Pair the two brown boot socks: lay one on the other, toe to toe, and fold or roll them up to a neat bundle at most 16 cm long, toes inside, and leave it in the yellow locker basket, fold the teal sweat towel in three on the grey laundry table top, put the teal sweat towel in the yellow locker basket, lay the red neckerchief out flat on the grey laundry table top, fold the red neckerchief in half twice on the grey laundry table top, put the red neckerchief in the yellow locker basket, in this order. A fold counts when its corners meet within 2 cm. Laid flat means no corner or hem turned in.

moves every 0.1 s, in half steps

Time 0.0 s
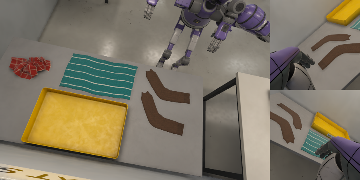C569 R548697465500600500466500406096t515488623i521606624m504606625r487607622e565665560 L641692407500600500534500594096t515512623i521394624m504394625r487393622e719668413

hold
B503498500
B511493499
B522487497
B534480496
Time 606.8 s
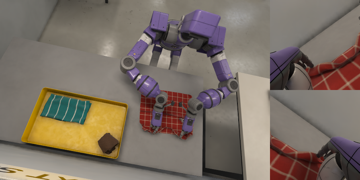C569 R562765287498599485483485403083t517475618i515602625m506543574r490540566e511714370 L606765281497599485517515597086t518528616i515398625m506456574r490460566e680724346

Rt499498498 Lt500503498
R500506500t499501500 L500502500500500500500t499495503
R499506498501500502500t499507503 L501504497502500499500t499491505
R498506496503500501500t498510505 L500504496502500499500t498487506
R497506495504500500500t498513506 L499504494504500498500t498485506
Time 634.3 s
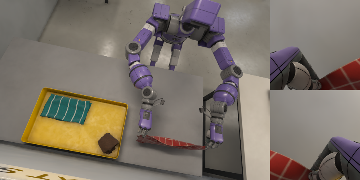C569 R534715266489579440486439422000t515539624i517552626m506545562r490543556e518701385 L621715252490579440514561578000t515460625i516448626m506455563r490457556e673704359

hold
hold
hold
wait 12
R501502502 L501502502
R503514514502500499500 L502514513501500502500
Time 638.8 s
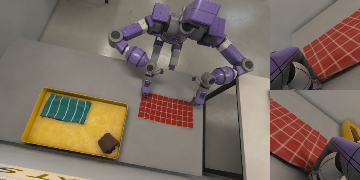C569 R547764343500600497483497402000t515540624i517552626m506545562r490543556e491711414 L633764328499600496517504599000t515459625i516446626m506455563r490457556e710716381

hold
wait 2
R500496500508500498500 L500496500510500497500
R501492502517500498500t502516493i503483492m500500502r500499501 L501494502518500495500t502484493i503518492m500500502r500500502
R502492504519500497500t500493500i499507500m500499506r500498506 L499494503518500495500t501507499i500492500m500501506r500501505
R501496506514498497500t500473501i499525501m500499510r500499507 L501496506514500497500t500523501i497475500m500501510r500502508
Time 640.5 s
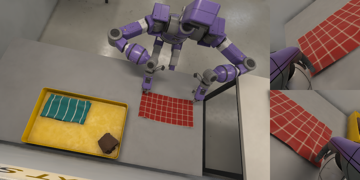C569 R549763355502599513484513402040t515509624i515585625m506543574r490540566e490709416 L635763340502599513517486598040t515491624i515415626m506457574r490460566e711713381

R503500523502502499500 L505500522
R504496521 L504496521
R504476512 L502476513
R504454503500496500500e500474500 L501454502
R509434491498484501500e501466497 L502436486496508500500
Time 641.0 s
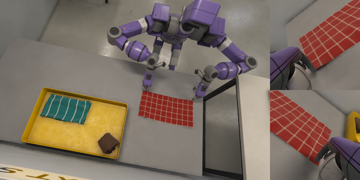C569 R550759359503599513483514402040t515509624i515585625m506543574r490540566e489706418 L636759344502599513517486598040t515491624i515415626m506457574r490460566e712711382

R518426478496470500500e504466494 L504430469489516501500
R528446468493456499500 L508450453482524505500
R536468460491446500500 L510476441479532508500
R536484457490442498500 L513490437478534509500
R536484457489440496500 L512490436478534509500
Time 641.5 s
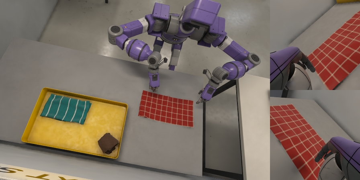C569 R558745350498600507525507403040t515509624i515585625m506543574r490540566e491702414 L638747331499600498539502592040t515491624i515415626m506457574r490460566e716708387

R536486461489440496500 L510494436479534511500
R541488461491440496500 L511498429479534513500
R551498468494440496500 L514510417480536514500
R562506476496440497500e534504452 L512522404480538517500
R566512480499442498500 L512528400482538518500
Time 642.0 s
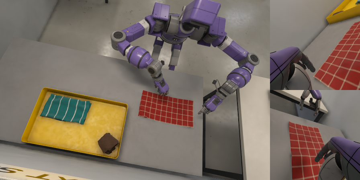C569 R570744341500600500572500431040t515509624i515585625m506543574r490540566e497704405 L640748309484597483566524572040t515491624i515415626m506457574r490460566e716712388

R565512483499444498500 L513528402484536517500
R560512485499448498500 L512526409484534517500
R556510487500452500500 L512526413486532516500
R552510487500456500500 L509524421488528515500
R544508489500464500500 L508520436491524513500
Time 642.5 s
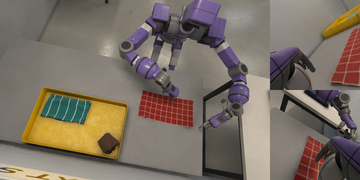C569 R586747337500600500596500471040t515509624i515585625m506543574r490540566e510708391 L642754285463591480578542545040t515491624i515415626m506457574r490460566e700723374

R532506493500474500500 L506516454493518508500
R517504498498486501500 L503508474496508504500
hold
hold
hold
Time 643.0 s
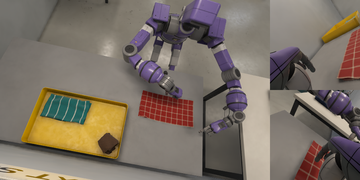C569 R591748336500600500599500483040t515509624i515585625m506543574r490540566e514709388 L643756279457588480580547538040t515491624i515415626m506457574r490460566e689724368

hold
hold
R499498498
hold
hold
L479490506503508492500
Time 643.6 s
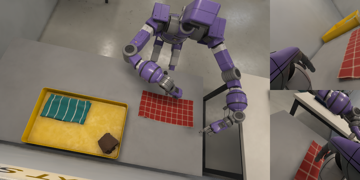C569 R590747336500600500599500483040t515509624i515585625m506543574r490540566e514709388 L643756279458588480580547538040t515491624i515415626m506457574r490460566e690724368

L454480515505516484500
L421468522510526475500
L402464527511534468500
L387462533509538464500
L387472537506536468500
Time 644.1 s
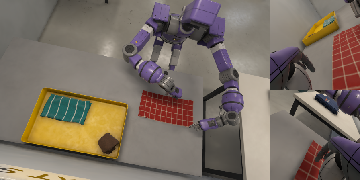C569 R590747335500600500599500483040t515509624i515585625m506543574r490540566e514709388 L623749286477597495595524519040t515491624i515415626m506457574r490460566e675714360

L382482542504534473500
L383496544503530479500e412472486
L386502544500530482500e411478493
R500500500 L390504544499530485500e405480499
L411502536498522487500
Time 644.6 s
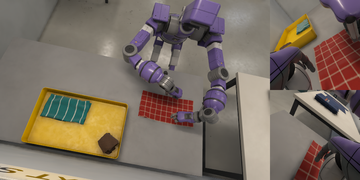C569 R590747335500600500599500483040t515509624i515585625m506543574r490540566e514709388 L593747298496600500599504490040t515491624i515415626m506457574r490460566e650707357

L438502524498516492500
L471500513500508496500
hold
L500500500
hold
hold
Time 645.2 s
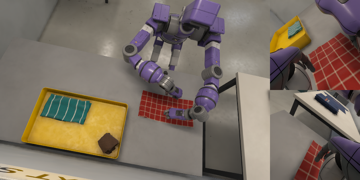C569 R590747335500600500599500483040t515509624i515585625m506543574r490540566e514710388 L585748301500600500598500483040t515491624i515415626m506457574r490460566e641705358

hold
R499516498e500500500 L499516498
R500534496 L498534496
R498556492 L497556495
R497570490503500501500 L497570495
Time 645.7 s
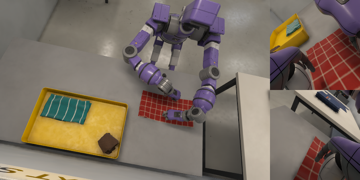C569 R590756334500600500599500483040t515509624i515585625m506543574r490540566e514712388 L584756301500600500598500483040t515491624i515415626m506457574r490460566e639708358

R496566493 L496564496
R498552496 L498550496499500498500
R500532500 L500532500
R500520500 L500522500
R500510500 L502510499
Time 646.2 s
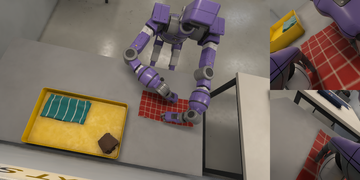C569 R590766334500600501599500483040t515509624i515584625m506543574r490540566e516718388 L584766300500600500598500483040t515491624i515415625m506457574r490460566e632712360

Li500501500
Rt500501500 L499508498
Ri500500501 Lt500499500e507504501
Re499494503 Lt500499500
Rt500501501 Le504502500
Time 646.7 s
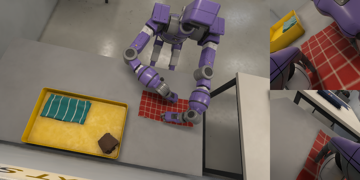C569 R590766334500600500599500483039t515509624i515584626m506543574r490540566e515718388 L584766300500600500598500483040t515491624i515416625m506457574r490460566e632712360

Le511504499
Le507506501
Le501502502
Rt500505500i500496500m500500499r500500499 Le501500502
Rt500510499i500491499m500500497r500500497 Le501502502
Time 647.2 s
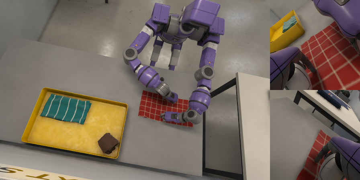C569 R590766334500600500599500483038t515511625i515583626m506543574r490540565e515718388 L584766300500600500598500482039t515491624i515416625m506457574r490460566e633712360

Rt501514499i501486499 Le499502503
Rm500500497r500500497 Le499502503
Rm500500497r500500497 Le499502503
Rt500505499m500500497 Li499500500e501502502
Rt500503500i500498500m500500497r500500497 Le504506503
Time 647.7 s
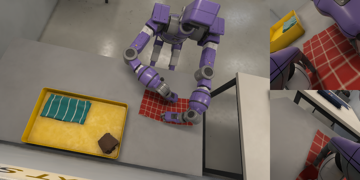C569 R590766334500600500599500483020t515523624i516571625m506544569r490541561e515718388 L584766300500600500598500482039t515491624i515416625m506457574r490460566e633712360

Rt500501500r500501498 Le501502502
Ri500499500r500501500 Le499500503
Rm500500502r500500502 Le499500503
Rm500500503r500500503 Le501504502
Rt500499500m500500503r500499503 Le501502502
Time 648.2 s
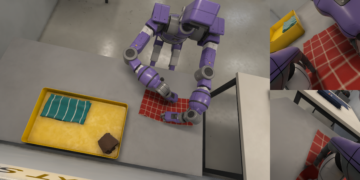C569 R590766334500600500599500483018t515523624i516571625m506543570r490541561e515718388 L584766300500600500598500482039t515491624i515416625m506457574r490460566e633712360

Ri499500500m500500502 Le502506504
Rm500500502r500500502 Li501500500e499502503
Ri500501500
Rm500500502
Rr500500501
L502508499
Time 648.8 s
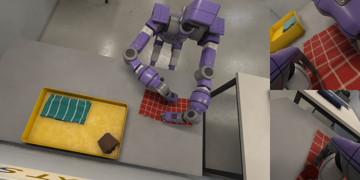C569 R590766334500600500599500483019t515523624i515571625m506543573r490541564e515718388 L584766300500600500598500483039t515491624i515416625m506457574r490460566e633712360

L502510499
hold
Rt500498501 Li500500501
hold
hold
hold
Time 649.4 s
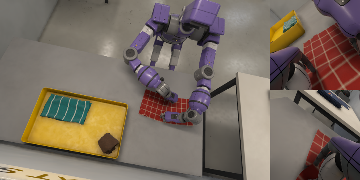C569 R590766334499600500599501483019t515524624i515571625m506543573r490541565e515718388 L584766300500600500598500483039t515490624i515416626m506457574r490460566e632712360

Lt500500499e509504500
Lt500498500i500501500
Lt500493500i500505500m500500498r500500498
Lt500491500i501508499m500500497r500500497
Lt500494500i500506500m500500497r500500497
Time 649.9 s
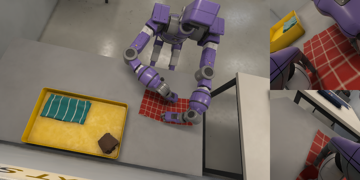C569 R590766334499600500599501483019t515524624i515571625m506543573r490541565e515718388 L584766300500600500598500482034t515486624i515418626m506457572r490460564e633712360

L502510499m500500497r500500497
Rt500498500 Lt500497500i500503500m500500497r500500497
Lt500498500r500499498
Lt500499500m500499500r500499500
Li500502500m500500502r500500502
Rt500500501i500499500 Lt500498500i500503500
Rt501507499i501492499m500500499 Lt501491499i501510499
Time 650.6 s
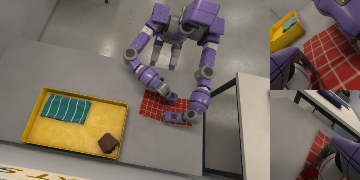C569 R590766334499600500599501483019t515524624i515571625m506543573r490541565e515718388 L584766300500600500598500482030t515483624i515420625m506456570r490459562e633712360

Rt501515497i501484497m500500497r500500497 Lt501482497i502519497m500500498r500499499
R497510499t502523493i503478494 Lt502476494i503525495m500500497r500500497
R500508500500500500500t502519494i502482494m500500497r500500497 Lt502479494i503521495m500500497r500500497
R500506500t502513496i502488496m500500497r500500497 Lt501485496i501514496m500500497r500500497
R500506500t501511497m500500497 L500504500t501489498i501509498m500500497r500499497
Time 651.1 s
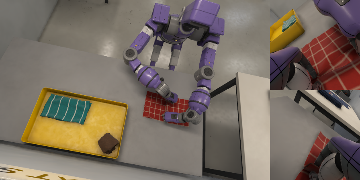C569 R590767334499600500599501483000t516539621i517554621m507543569r490541561e515718388 L584767300501600500598499483000t517461620i517444621m506457567r490459559e633712360

R500508500t501512496i502489496m500500497r500501497 L500506500t500489497i501510497m500500497
Rt501513495i501487495m500500497r500501497 L502508499500502500500t501488496i502512497m500499498r500499498
Rt501514495m500500497 L502510499t501486495i502513495m500499498
R498510501i503486495m500501498r500501498 Li502514495r499499499
Rt502515495m500501498 Lt501485495m500499499
